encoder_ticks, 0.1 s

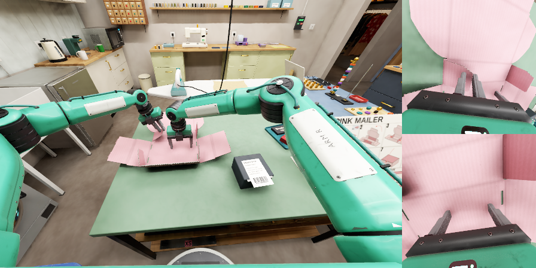R joints 101 -2 -117 71 110 -69 63, 618 97 15, 0 0 -100, 7 -100 0, 90. L joints 95 39 -103 77 110 -66 38, 711 214 52, 6 -34 -94, 7 -94 34, 16. Torso joints 524. Base. Head -1 41. Camera 137 1 522, 75 -1 -66, -1 -100 0
3199,2023,721,2860,3304,1267,2764,90,3125,2495,876,2928,3301,1293,2477,16,524,0,0,2048,2042,2519

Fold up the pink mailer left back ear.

3190,2021,716,2856,3301,1272,2762,90,3133,2424,831,2888,3249,1241,2532,13,523,0,0,2048,2042,2519
